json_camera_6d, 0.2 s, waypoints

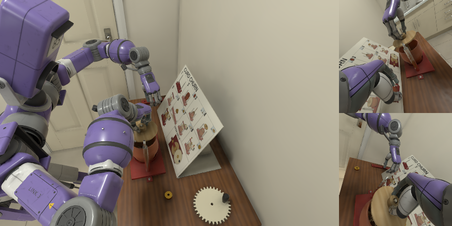R -108 48 765, 5 69 72, 47 -66 59, 25, tips 14 25 124, 23 65 125, 5 66 125, -10 43 56. L -92 -51 954, 0 74 68, -53 -57 62, 24, tips 15 -27 124, 21 -66 126, 4 -67 126, -13 -66 121. Base. Camera 740, 0 -74 -68
{"right": {"position": [-0.108, 0.048, 0.765], "rotation": [-0.884, -0.306, 0.354, 0.465, -0.658, 0.592], "gripper": 0.025, "thumb": [0.014, 0.025, 0.124], "index": [0.023, 0.065, 0.125], "middle": [0.005, 0.066, 0.125], "ring": [-0.010, 0.043, 0.056]}, "left": {"position": [-0.092, -0.051, 0.954], "rotation": [-0.845, 0.361, -0.395, -0.535, -0.572, 0.621], "gripper": 0.024, "thumb": [0.015, -0.027, 0.124], "index": [0.021, -0.066, 0.126], "middle": [0.004, -0.067, 0.126], "ring": [-0.013, -0.066, 0.121]}, "base": [0.000, 0.000, 0.000]}

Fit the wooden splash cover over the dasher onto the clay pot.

{"right": {"position": [-0.108, 0.066, 0.781], "rotation": [-0.884, -0.306, 0.354, 0.465, -0.658, 0.592], "gripper": 0.011, "thumb": [0.015, 0.049, 0.116], "index": [0.022, 0.054, 0.122], "middle": [0.005, 0.053, 0.121], "ring": [-0.010, 0.043, 0.056]}, "left": {"position": [-0.092, -0.052, 0.954], "rotation": [-0.845, 0.361, -0.395, -0.535, -0.572, 0.621], "gripper": 0.024, "thumb": [0.015, -0.027, 0.124], "index": [0.021, -0.066, 0.126], "middle": [0.004, -0.067, 0.126], "ring": [-0.013, -0.066, 0.122]}, "base": [0.000, 0.000, 0.000]}
